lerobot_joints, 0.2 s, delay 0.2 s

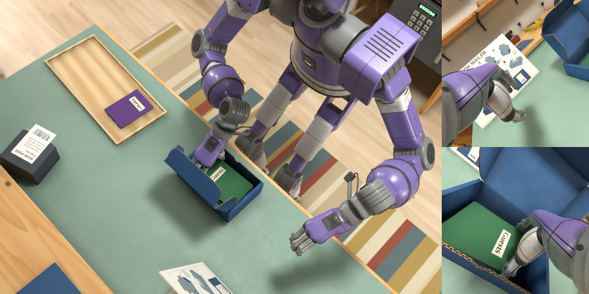R joints 40 23 -55 118 -6 -85 56, 404 -24 768, 1 0 -100, 100 5 2, 96, tips 16 -13 123, 21 103 125, 4 103 126, -13 96 122. L joints 11 37 28 126 60 -72 -15, 419 336 907, 20 -7 -98, -92 33 -21, 52, tips 15 -13 124, 21 -80 125, 4 -80 125, -13 -81 121. Torso joints 430. Base. Camera 961 435 2167, -40 -30 -87, -70 71 7
{"right_j1.pos": 40.1, "right_j2.pos": 22.7, "right_j3.pos": -55.3, "right_j4.pos": 117.8, "right_j5.pos": -6.4, "right_j6.pos": -84.5, "right_j7.pos": 56.3, "right_grip.pos": 100, "right_thumb_x.pos": 15.7, "right_thumb_y.pos": -12.9, "right_thumb_z.pos": 122.7, "right_index_x.pos": 21.4, "right_index_y.pos": 103.2, "right_index_z.pos": 125.1, "right_middle_x.pos": 4.2, "right_middle_y.pos": 103.0, "right_middle_z.pos": 125.5, "right_ring_x.pos": -12.8, "right_ring_y.pos": 95.8, "right_ring_z.pos": 121.9, "left_j1.pos": 11.0, "left_j2.pos": 36.8, "left_j3.pos": 28.0, "left_j4.pos": 125.9, "left_j5.pos": 59.6, "left_j6.pos": -71.8, "left_j7.pos": -15.4, "left_grip.pos": 54, "left_thumb_x.pos": 14.9, "left_thumb_y.pos": -13.4, "left_thumb_z.pos": 124.1, "left_index_x.pos": 21.3, "left_index_y.pos": -80.4, "left_index_z.pos": 125.3, "left_middle_x.pos": 4.0, "left_middle_y.pos": -80.5, "left_middle_z.pos": 124.8, "left_ring_x.pos": -12.8, "left_ring_y.pos": -81.4, "left_ring_z.pos": 121.3, "t1.pos": 430.0, "forward.pos": 0.0, "left.pos": 0.0, "turn_left.pos": 0.0}

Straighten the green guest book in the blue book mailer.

{"right_j1.pos": 40.0, "right_j2.pos": 23.7, "right_j3.pos": -55.7, "right_j4.pos": 118.2, "right_j5.pos": -8.0, "right_j6.pos": -84.9, "right_j7.pos": 58.4, "right_grip.pos": 90, "right_thumb_x.pos": 15.0, "right_thumb_y.pos": 4.0, "right_thumb_z.pos": 127.1, "right_index_x.pos": 20.4, "right_index_y.pos": 95.1, "right_index_z.pos": 126.8, "right_middle_x.pos": 4.2, "right_middle_y.pos": 97.3, "right_middle_z.pos": 125.4, "right_ring_x.pos": -12.8, "right_ring_y.pos": 95.6, "right_ring_z.pos": 121.9, "left_j1.pos": 11.0, "left_j2.pos": 36.8, "left_j3.pos": 28.0, "left_j4.pos": 125.9, "left_j5.pos": 59.6, "left_j6.pos": -71.8, "left_j7.pos": -15.3, "left_grip.pos": 54, "left_thumb_x.pos": 14.6, "left_thumb_y.pos": -12.6, "left_thumb_z.pos": 124.0, "left_index_x.pos": 21.3, "left_index_y.pos": -80.6, "left_index_z.pos": 125.3, "left_middle_x.pos": 4.0, "left_middle_y.pos": -80.5, "left_middle_z.pos": 124.7, "left_ring_x.pos": -12.8, "left_ring_y.pos": -81.3, "left_ring_z.pos": 121.3, "t1.pos": 429.7, "forward.pos": 0.0, "left.pos": 0.0, "turn_left.pos": 0.0}
